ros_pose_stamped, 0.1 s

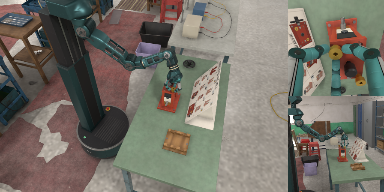R 645 92 207, -1 0 -100, -89 46 0, 29, tips 0 -24 151, 19 11 152, -19 11 152. Base. Camera 958 -838 1233, -33 57 -75, 88 48 -2
pose: {position: {x: 0.6448, y: 0.0924, z: 0.2073}, orientation: {x: 0.518, y: -0.855, z: -0.001, w: 0.003}}
gripper: {position: 0.0285}
thumb: {thumb_x: 0.0000, thumb_y: -0.0239, thumb_z: 0.1513}
index: {index_x: 0.0191, index_y: 0.0110, index_z: 0.1516}
middle: {middle_x: -0.0189, middle_y: 0.0109, middle_z: 0.1518}
base: {forward: 0.0000, left: 0.0000, turn_left: 0.000}

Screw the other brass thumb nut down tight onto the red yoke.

pose: {position: {x: 0.6455, y: 0.0918, z: 0.2059}, orientation: {x: 0.583, y: -0.812, z: 0.000, w: 0.001}}
gripper: {position: 0.0245}
thumb: {thumb_x: 0.0000, thumb_y: -0.0222, thumb_z: 0.1522}
index: {index_x: 0.0191, index_y: 0.0110, index_z: 0.1526}
middle: {middle_x: -0.0159, middle_y: 0.0089, middle_z: 0.1528}
base: {forward: -0.0001, left: 0.0000, turn_left: 0.000}
